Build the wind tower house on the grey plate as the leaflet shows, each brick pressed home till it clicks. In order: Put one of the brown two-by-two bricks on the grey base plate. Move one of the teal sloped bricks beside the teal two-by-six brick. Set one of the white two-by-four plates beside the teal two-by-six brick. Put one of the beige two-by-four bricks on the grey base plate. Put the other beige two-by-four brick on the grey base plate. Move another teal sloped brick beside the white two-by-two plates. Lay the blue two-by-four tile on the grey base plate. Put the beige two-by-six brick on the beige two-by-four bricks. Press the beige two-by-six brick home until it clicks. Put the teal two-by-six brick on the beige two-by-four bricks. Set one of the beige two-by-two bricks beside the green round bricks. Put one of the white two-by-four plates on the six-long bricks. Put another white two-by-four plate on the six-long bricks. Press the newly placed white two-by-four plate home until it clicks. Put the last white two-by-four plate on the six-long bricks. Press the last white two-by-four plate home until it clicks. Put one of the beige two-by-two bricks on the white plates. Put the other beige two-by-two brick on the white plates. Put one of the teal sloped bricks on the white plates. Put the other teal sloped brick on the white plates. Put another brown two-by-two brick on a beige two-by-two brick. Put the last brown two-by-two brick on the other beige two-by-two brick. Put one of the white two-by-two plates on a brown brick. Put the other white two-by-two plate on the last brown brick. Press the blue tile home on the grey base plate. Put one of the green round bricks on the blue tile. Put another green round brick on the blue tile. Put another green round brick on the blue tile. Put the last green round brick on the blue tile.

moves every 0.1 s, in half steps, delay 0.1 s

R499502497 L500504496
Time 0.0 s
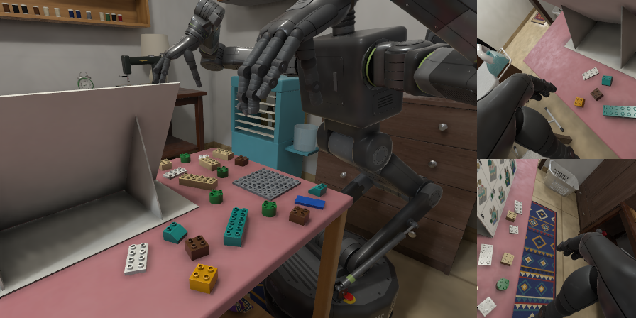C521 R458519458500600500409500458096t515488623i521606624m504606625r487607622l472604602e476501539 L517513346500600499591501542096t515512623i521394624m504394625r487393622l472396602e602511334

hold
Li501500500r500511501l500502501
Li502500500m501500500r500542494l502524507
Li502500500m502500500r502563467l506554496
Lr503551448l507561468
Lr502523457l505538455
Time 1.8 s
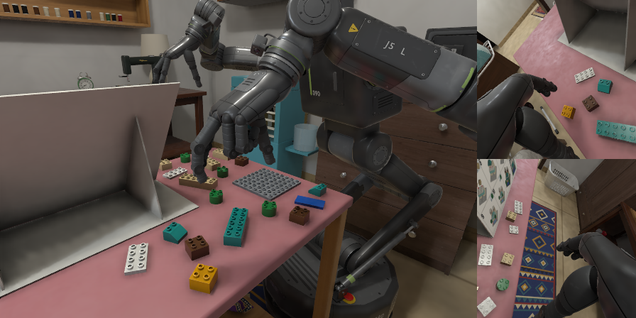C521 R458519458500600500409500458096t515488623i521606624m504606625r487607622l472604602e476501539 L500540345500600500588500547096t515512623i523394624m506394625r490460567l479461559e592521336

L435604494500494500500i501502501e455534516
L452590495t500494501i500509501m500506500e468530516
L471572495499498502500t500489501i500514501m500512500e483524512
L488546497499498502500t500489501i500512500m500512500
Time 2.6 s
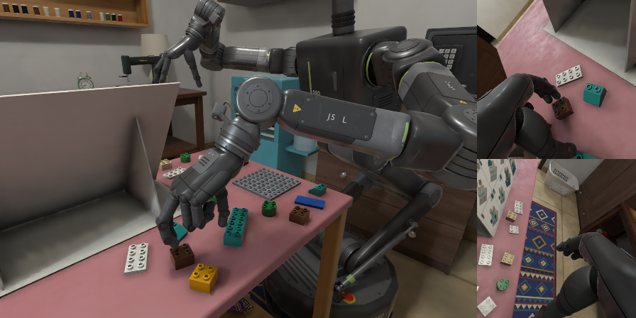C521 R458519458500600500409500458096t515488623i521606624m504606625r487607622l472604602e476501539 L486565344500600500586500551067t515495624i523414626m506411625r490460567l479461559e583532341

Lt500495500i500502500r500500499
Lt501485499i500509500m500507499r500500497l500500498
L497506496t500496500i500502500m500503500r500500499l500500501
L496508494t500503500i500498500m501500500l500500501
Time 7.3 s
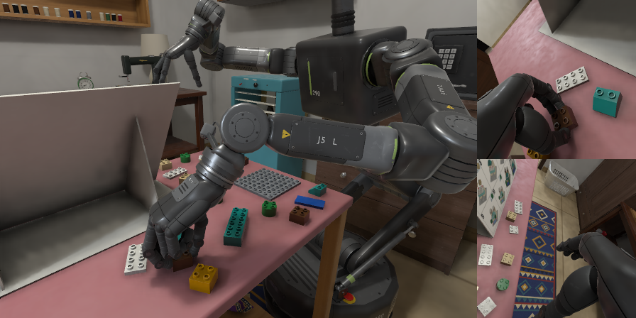C521 R458519458500600500409500458096t515488623i521606624m504606625r487607622l472604602e476501539 L479572337499600500589501545025t515475624i524435625m506434625r490460563l479461557e579534343

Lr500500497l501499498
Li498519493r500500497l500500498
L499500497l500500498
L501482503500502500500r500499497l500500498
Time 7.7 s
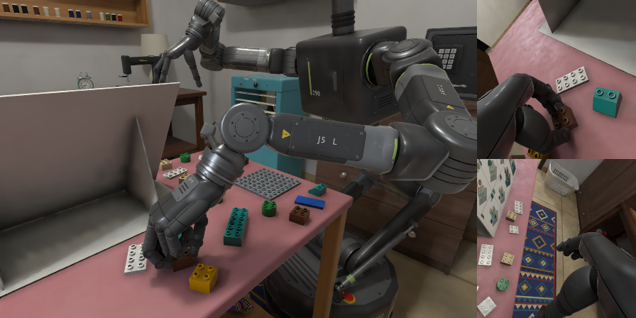C521 R458519458500600500409500458096t515488623i521606624m504606625r487607622l472604602e476501539 L479572337499600500589501545025t515475624i523435626m506434625r490460560l479460555e579534343

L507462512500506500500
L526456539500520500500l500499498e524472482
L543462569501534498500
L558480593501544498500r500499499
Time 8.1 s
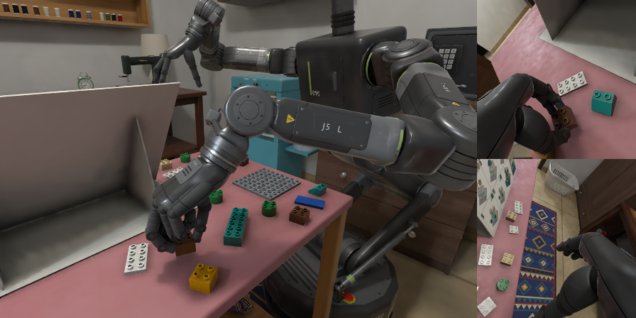C521 R458519458500600500409500458096t515488623i521606624m504606625r487607622l472604602e476501539 L481565341499600500592501539025t515475624i524435626m506434625r490459557l479460552e581532341

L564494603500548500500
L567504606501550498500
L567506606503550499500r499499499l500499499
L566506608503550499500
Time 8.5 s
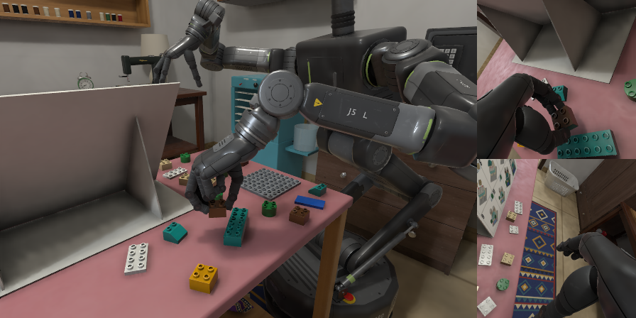C521 R459519458500600500409500458096t515488623i521606624m504606625r487607622l472604602e476501539 L492562358499600499599501513025t515475624i524435626m506434625r490458557l478459551e592530338

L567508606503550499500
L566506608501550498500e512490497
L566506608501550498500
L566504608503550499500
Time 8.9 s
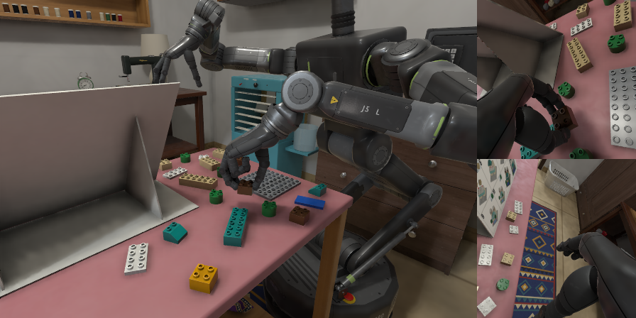C521 R458519458500600500409500458096t515488623i521606624m504606625r487607622l472604602e476501539 L506563380499600499598501478025t515475624i524435626m506434625r490458556l478458551e599529337

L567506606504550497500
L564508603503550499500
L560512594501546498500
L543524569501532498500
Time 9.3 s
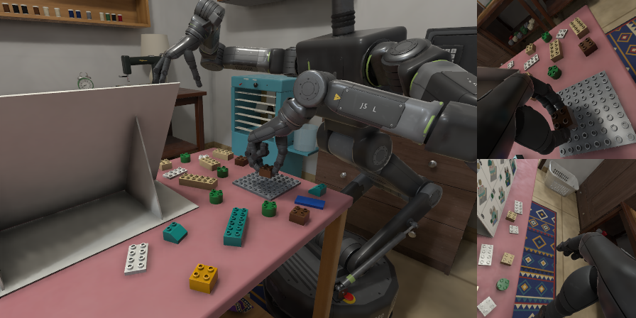C521 R458519458500600500409500458096t515488623i521606624m504606625r487607622l472604602e476501539 L521563405499600500582501443025t515475624i524435626m506434625r490458556l478458551e598530338

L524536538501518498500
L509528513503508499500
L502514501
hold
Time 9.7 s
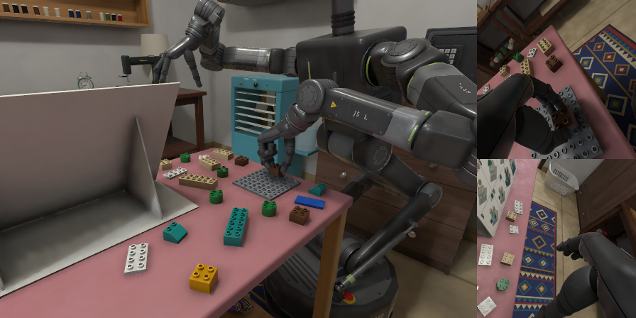C521 R458519458500600500409500458096t515488623i521606624m504606625r487607622l472604602e476501539 L527568415500600500572500430025t515475624i524435626m506434625r490458556l478458551e596534339

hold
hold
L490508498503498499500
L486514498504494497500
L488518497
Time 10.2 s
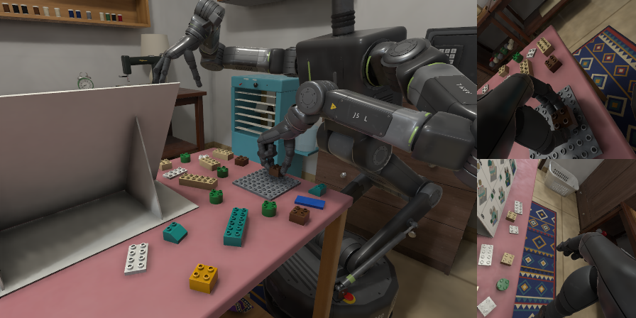C521 R458519458500600500409500458096t515488623i521606624m504606625r487607622l472604602e476501539 L527568415500600500572500430025t515475624i524435626m506434625r490458556l478458551e596534339

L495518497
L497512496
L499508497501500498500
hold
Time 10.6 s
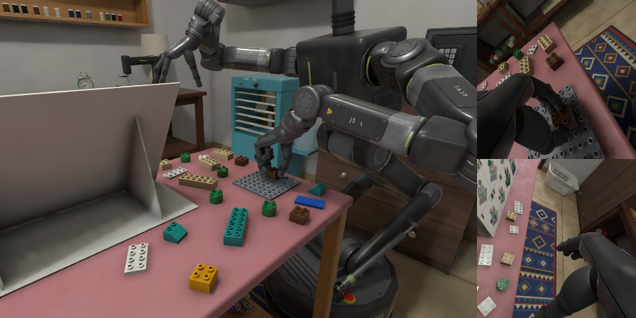C521 R458519458500600500409500458096t515488623i521606624m504606625r487607622l472604602e476501539 L525570415501600502574501432025t515475624i524435625m506435624r490458556l478458551e595535340

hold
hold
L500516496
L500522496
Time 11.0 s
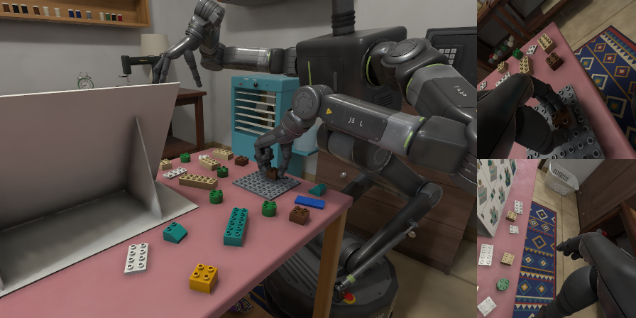C521 R458519458500600500409500458096t515488623i521606624m504606625r487607622l472604602e476501539 L525570415501600502574500432025t515475624i524435625m506435624r490458556l478458551e595535340

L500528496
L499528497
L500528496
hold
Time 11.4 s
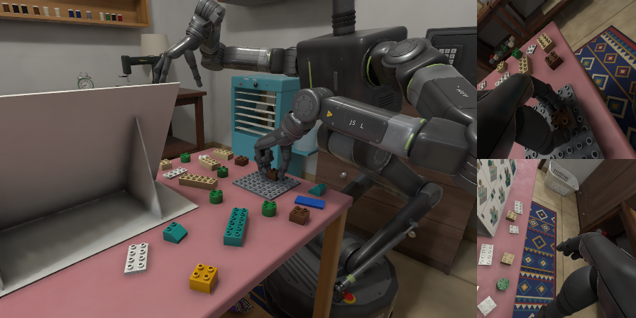C521 R459519458500600500409499458096t515488623i521606624m504606625r487607622l472604602e476501539 L525571416501600502574501432025t515476624i524436625m506435624r490458556l478458551e595536340

L500526496501500498500
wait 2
L501514494
L503504495t503471491i498513496m499511496r500499500
L502504496t501490498i499505499m500504499
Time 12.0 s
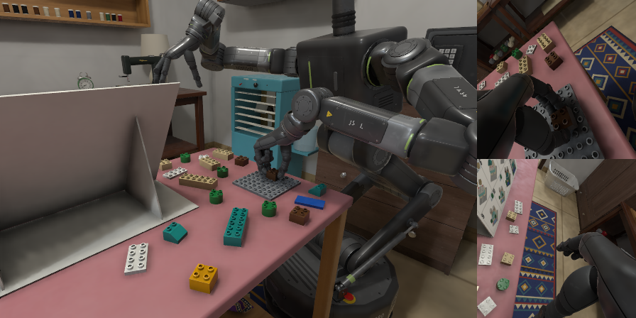C521 R458520458500600500409500458096t515488623i521606624m504606625r487607622l472604602e476501539 L525571416501600502574501432025t515476624i524436625m506436624r490458556l478458551e595536340

L502504496t500501500i500500499m500500499r500501500
Lt500501500i500499500m500499500r500501500
Lt500501500i500499500m500499500
Lt500502500i500498500m500498500
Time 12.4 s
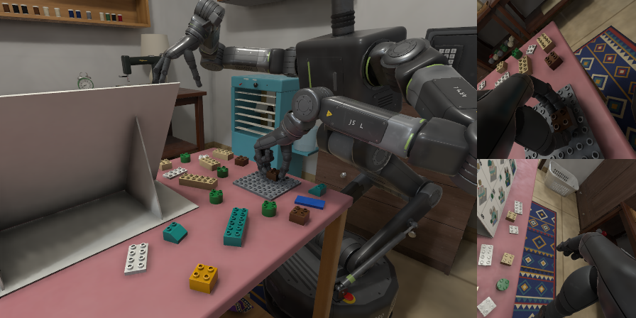C521 R458519458500600500409499458096t515488623i521606624m504606625r487607622l472604602e476501539 L525571416501600502574501432029t515479624i524435625m506434624r490458556l478458551e596536340

Lt500505500i500493500m500494500r500500501l500501501
Lt500505500i500490500m500491501r500501504l501503503
Lt500503500i500492500m500493501r500501507l500501504
Lt501500500r500501506l501502504
L497502496t500499500r500501504l501501505
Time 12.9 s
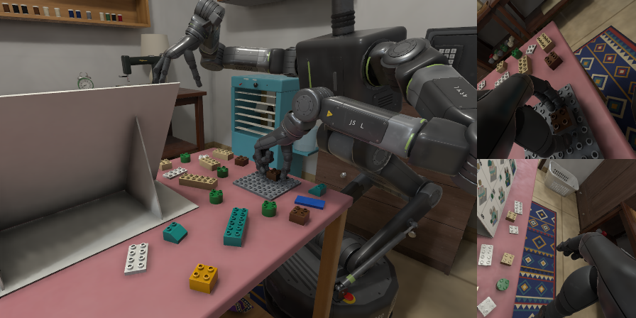C521 R458519458500600500409499458096t515488623i521606624m504606625r487607622l472604602e476501539 L526571415501600502574501432043t515484624i524425625m506426625r490459560l478460553e596536340

L497490496r500501503
L497476496r500500502l500499503
L499466497r500500502l500500502
L499468497
